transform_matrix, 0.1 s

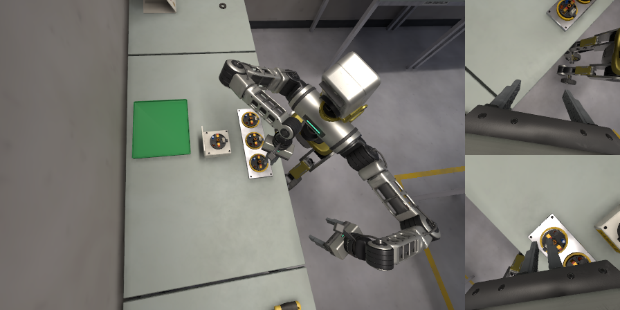R 334 -7 132, 22 12 -97, 48 -88 0, 17. L 379 306 177, 0 -42 -91, -100 -1 0, 84. Base. Camera 700 60 953, -29 -21 -93, -77 63 10
right matrix: 0.849 0.480 0.220 0.334 0.464 -0.877 0.122 -0.007 0.252 -0.002 -0.968 0.132; gripper: 0.017
left matrix: 0.004 -1.000 0.003 0.379 -0.908 -0.005 -0.419 0.306 0.419 -0.001 -0.908 0.177; gripper: 0.084
base: 0.000 0.000 0.000

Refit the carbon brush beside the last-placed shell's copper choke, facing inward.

right matrix: 0.632 0.762 0.139 0.342 0.745 -0.647 0.163 -0.008 0.214 0.000 -0.977 0.109
left matrix: 0.005 -1.000 0.003 0.379 -0.908 -0.005 -0.419 0.306 0.419 -0.001 -0.908 0.177
